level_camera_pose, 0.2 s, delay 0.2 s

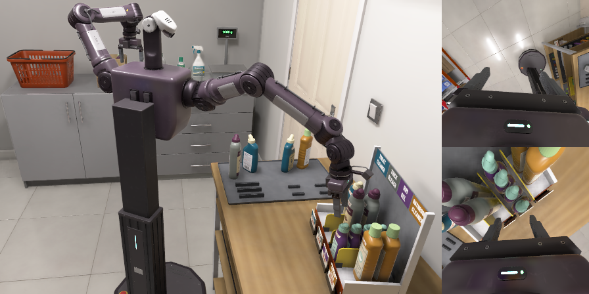R 427 716 980, 17 98 -10, -58 2 -82, 61. L -458 479 1910, 0 100 0, 93 0 -37, 110. Base. Camera 959, 2 45 89, 100 -3 0
R607679495517598490442502418061 L386620727500600500593500463110 B500500500

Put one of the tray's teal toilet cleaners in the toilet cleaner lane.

R601681518515599496467501406061 L386620728
